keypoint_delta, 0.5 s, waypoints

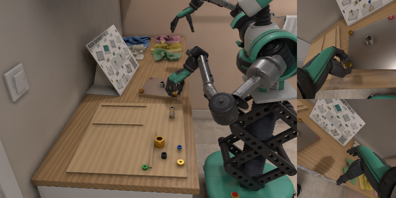R 190 386 1502, 0 100 0, -100 0 10, 96, tips 15 -12 123, 21 106 124, 4 106 125, -13 107 122, -28 104 102. L 115 587 1102, 0 100 3, 99 -1 17, 22, tips 14 -30 125, 24 -68 125, 6 -65 125, -10 -40 66, -21 -39 59. Base. Camera 625, -1 49 87, 100 3 0

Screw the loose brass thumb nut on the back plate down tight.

R500500500 L500500501479500492519499500t503477491i498514496m500510496r500500495l501499496
